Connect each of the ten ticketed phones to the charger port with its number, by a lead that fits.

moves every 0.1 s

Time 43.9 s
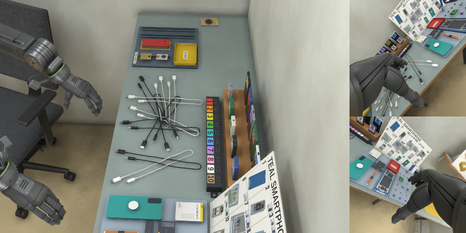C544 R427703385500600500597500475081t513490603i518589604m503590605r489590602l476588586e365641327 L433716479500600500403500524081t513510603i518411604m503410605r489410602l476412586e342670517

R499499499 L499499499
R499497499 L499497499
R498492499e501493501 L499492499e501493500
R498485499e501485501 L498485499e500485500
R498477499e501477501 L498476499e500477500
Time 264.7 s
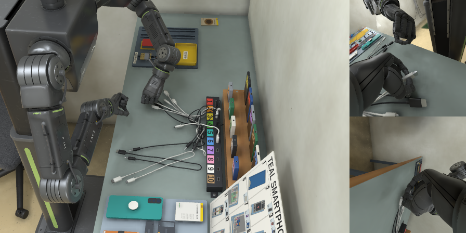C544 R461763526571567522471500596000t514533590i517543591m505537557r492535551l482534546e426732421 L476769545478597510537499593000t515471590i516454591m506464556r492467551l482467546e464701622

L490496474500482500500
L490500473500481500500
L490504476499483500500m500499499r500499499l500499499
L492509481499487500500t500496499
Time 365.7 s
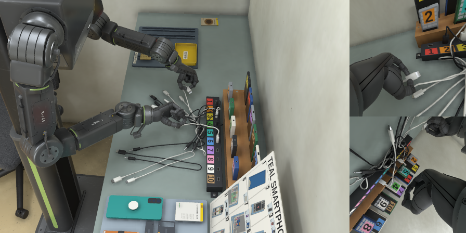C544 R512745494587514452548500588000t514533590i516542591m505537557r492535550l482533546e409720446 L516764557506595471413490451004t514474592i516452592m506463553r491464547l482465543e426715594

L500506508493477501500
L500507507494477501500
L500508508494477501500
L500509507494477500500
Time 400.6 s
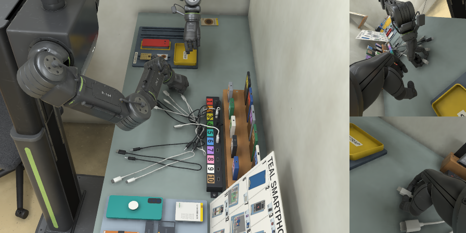C544 R505775570491595530599505513005t515527590i515549591m506538554r491535548l482535544e469720480 L517744593509600499513500599014t514479591i514442591m506463563r492466555l482467550e454672636

R499493497501500500500t500507497i501493497r500501499
R499486495502499500500t500508497
R498480494502497500500t500507497i501494497m500500499
R494477491502492499500t500504498i501496498
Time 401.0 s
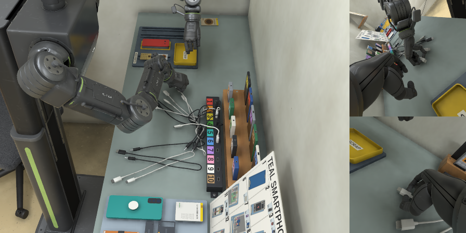C544 R505771569490594531599505515004t515527590i515550592m506538553r491536548l482535543e470720478 L517744593509600499513500599014t514479591i514442591m506463563r492466555l482467550e454672636

R488478488503487499500t500503499m500500501
R482483483502482498500r500500501
R477489480502478498500t500504499l500500501e511495464
R474493478501476497500t500505498i501495498e510493463
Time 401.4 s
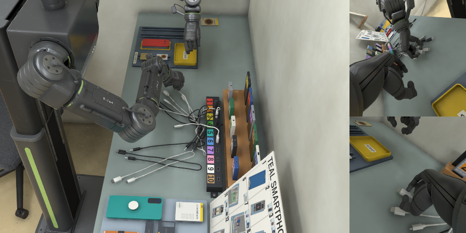C544 R500765564486594531594502534005t515527590i515550592m506538554r491536549l482535544e473719468 L517744593509600499513500599014t514479591i514442591m506463563r492466555l482467550e454672636

R473496476501475497500t500506497i501494497m500500499r500500499l500500499e510491463
R473497475501475498500t500507497
R475498473501475498500i501493496
R476498470501475499500t500508497i501492496m500500499
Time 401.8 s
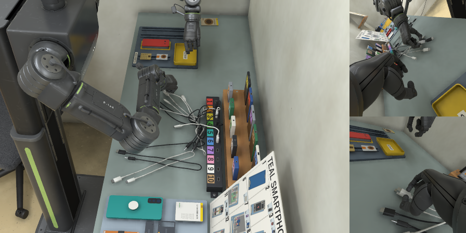C544 R491764556481594528581499559004t515527590i515550592m506538554r491536548l482535543e476716455 L517744593509600499513500599014t514479591i514442591m506463563r492466555l482467550e454672636

R477499468501475498500r500501499
R477500467501475499500
R478501466501475499500e512474468
R479502464501475499500e513469469
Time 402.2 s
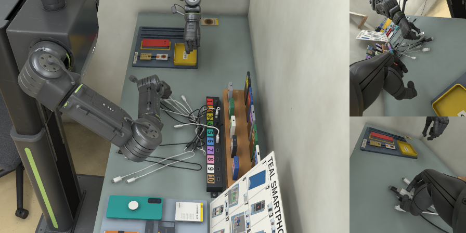C544 R484765545476594523561497579004t515527590i515550592m506538553r492536547l482535543e479711444 L517744593509600499513500599014t514479591i514442591m506463563r492466555l482467550e454672636

R481503462501475498500
R482504459501475498500 L497498496
R483506459501476498500 L495497493501500502500
R485510463502479499500 L493495489501501503500
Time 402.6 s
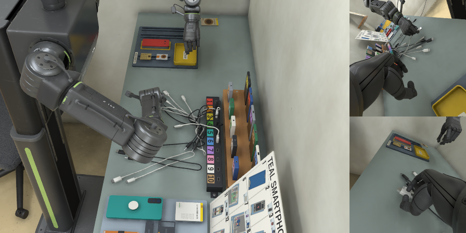C544 R479766534474595517540494591004t515527590i515550592m506538553r492536547l482535543e483700434 L517744592508600499513500599014t514479591i514442591m506463563r492466555l482467550e454672636

R489514469502483499500 L492494487501501504500
R493518479502489499500 L492494485500501504500
R497519489 L490495484500501504500
R498517496t500506497i501493496l500501500 L489496482501501505500
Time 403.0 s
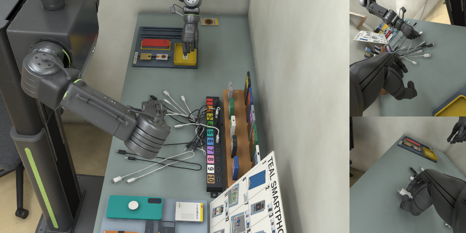C544 R476772526472595516526492596004t515527590i515550592m506538553r492536547l482535543e485694432 L514742587503600500514500599014t514479591i514442591m506463563r492466555l482467550e455672636

R498513498t500504498i501496497 L488496480501502506500
R499508498t500501499i500498499l501500500 L487497478501502506500
R499503499t500499500i500501500l500499500 L487499477501502506500
R499497499t500499500 L487501477501501506500
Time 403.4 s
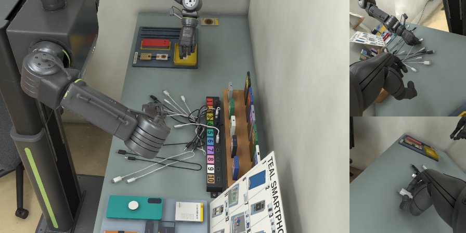C544 R476774525472595515525492596005t515527590i515550592m506538553r492536547l482535543e485695433 L510741580497600501517500599014t514479591i514442591m506463563r492466555l482467550e457672635

R499491499 L487503478501501506500
R498484498500499498500t500499500i500502500 L487504478501501506500
R496480497499499495500t500497500i500504500m500500502r500500501l501500501 L487505478501502506500
R493481493497498490500t499495501i499506500m500499505r500499504l501499504 L487507478501502506500
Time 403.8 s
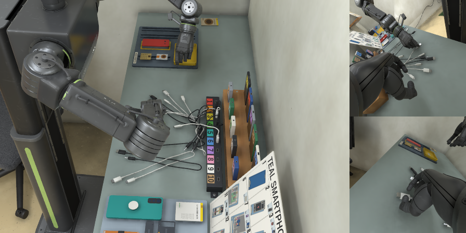C544 R476770525474595515525492597007t515526590i515552592m506538553r492536547l481534543e484694431 L506743574490600502518500598014t514479591i514442591m506463563r492466555l482467550e460673634

R490484490495497486500t499498501i499503500m500498506r500497504 L488508479501501506500e516501492
R488487488494497482500m500499506r500499503l501498503 L488510479501501506500e515503492
R488489486494497479500t500501500m500500505r500499506l500499505 L489510480501501505500e516503491
R488490486493497478500t500501500i500499500r500499505l500500504 L488512481501502505500
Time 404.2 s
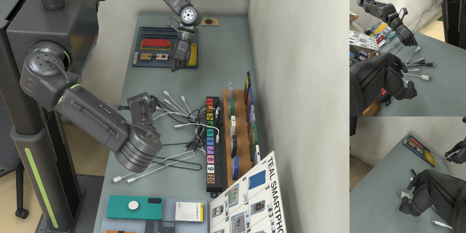C544 R473766521494600508519494598010t514523591i514555592m506536561r492534553l482532548e479698425 L502747567483598504519500598014t514479591i514442591m506463563r492466555l482467550e465674631

R487490485493496477500t500502500i500498500 L489513481501502505500
R487490486493496477500t500503499i500497499r500500501 L489514482501501505500
R487491485493496478500t500501500i500497500 L490514483501501505500
R487491486493497479500t500500499i500498499 L491513485500501504500
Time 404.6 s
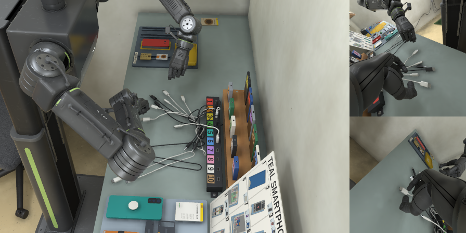C544 R470763517517599501514497599007t514526590i515553592m506536562r492534556l482533550e475702422 L499751562478597505521500598014t514479591i514442591m506463563r492466555l482467550e469677628

R488492487494497481500t501503498i501496498m500500499r500500499l500500499e495506499 L492511487500501503500
R491494491496498486500t500499500i500499500m499500500r499500500l501500500e497504500 L494508491
Rt500502499i500497499r500500499l500500499e500501501
Rt500500501i500501501m500500501r500500501l501500500
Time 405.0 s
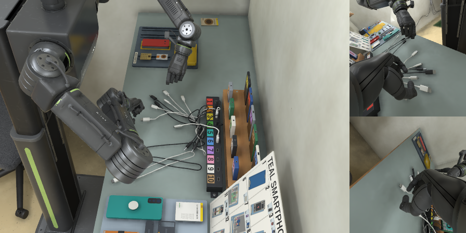C544 R468761513534594497512499599004t515527590i515550591m505536562r491534555l482533550e473704421 L497754558475597505522500598014t514479591i514442591m506463563r492466555l482467550e472678626

Rt500501500i500499500r501500500
Rt500500501i500502501l500500501
hold
R504496498499500498500
R512489497498500493500r499500500
R523481496498501488500
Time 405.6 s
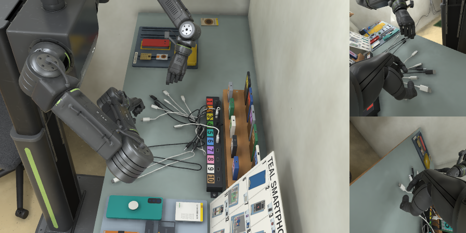C544 R469760513535594496511500599005t515527590i515552592m505536562r492534555l482533550e474703421 L497754558475597505522500598014t514479591i514442591m506463563r492466555l482467550e471678626

R532476495497502483500
R539474494497502480500
R542474494496502478500
R543476493496502477500e508485500 L497498494500498501500
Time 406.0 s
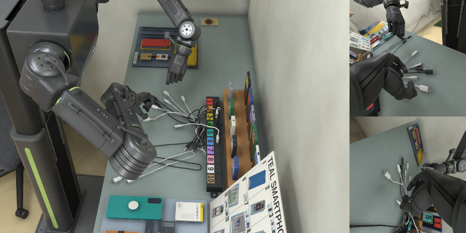C544 R480752511551585493513501599005t515527591i515552592m505536562r491534555l482533550e476699421 L497754558475597505522500598014t514479591i514442591m506463563r492466555l482467550e471678626

R544479493496502476500e507487501 L494495484501496502500
R544483493496502476500e505490501 L490494471501493504500
R544487493496502476500e503494501 L486496459501490505500
R544491493496502477500e502497502 L484503451500487506500
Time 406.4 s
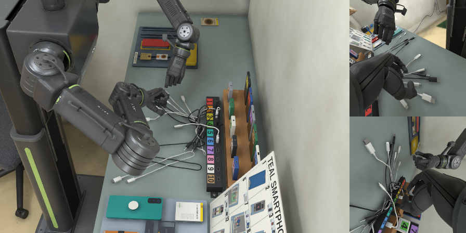C544 R496745509572569488516501599005t515527591i515552592m505536562r491534555l482533550e478695421 L496753553472596505517500599014t514479591i514442591m506463563r492466555l482467550e474679625

R544495493496502477500e502500503 L482512448500486506500
R545499493496502477500e501503504 L483521449500487506500
R545503493496502476500e500506505 L483529453500488505500
R545506493496502476500e500509508 L485532459500489505500
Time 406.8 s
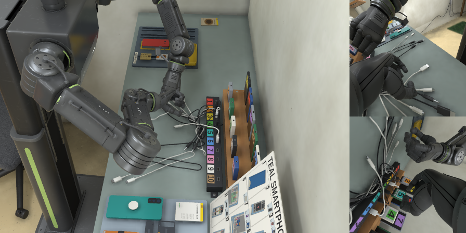C544 R513743507588544483519501598005t515527591i515552592m505536562r491534555l482533550e479696422 L490758535464593500501500600014t514479591i514442591m506463563r492466555l482467550e481683617

R544510493496502477500e500512510 L488532467500491504500
R540512494496502479500e500513512 L491525477500494502500
R535514495497501482500e500513513
R525511496498501486500 L497506495
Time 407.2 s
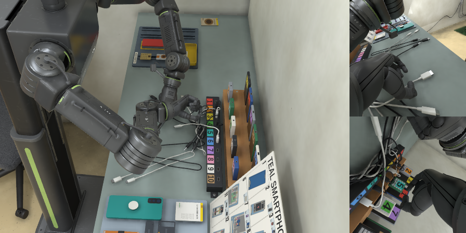C544 R528746505596521479521501598005t515527591i515552592m505536562r491534555l482533550e479700426 L487767526461592498493500600014t514479591i514442591m506463563r492466555l482467550e485689610

R514507498 L498501499499499500500
L499500499
hold
hold
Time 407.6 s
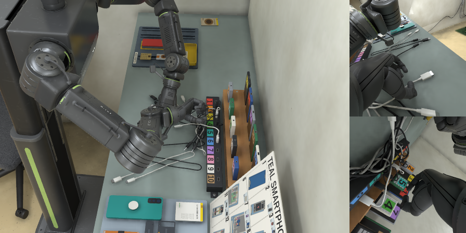C544 R531748505597514479522500598005t515527591i515552592m505536562r491534555l482533550e479701427 L486767525461592497492500600014t514479591i514442591m506463563r492466555l482467550e485689610

hold
L489501500t500499500i500501500
L479503499i499500500
L473508499501501499500t500497499i500503499m500500499l500500499
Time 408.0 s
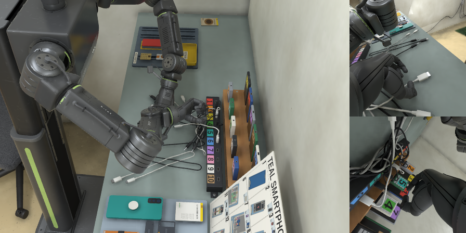C544 R532748505597514479522500598005t515527591i515552592m505536562r491534555l482533550e479701427 L484768525461592497492500600013t514479591i514442591m506463563r492466555l482467550e485690611

L474513499t500500499i500501500m499500500l501500500
L482515499t500498499i500503499m500500499l500500499
L490516499t500501501i500499501m500500501l501500500
L496513499t500500501
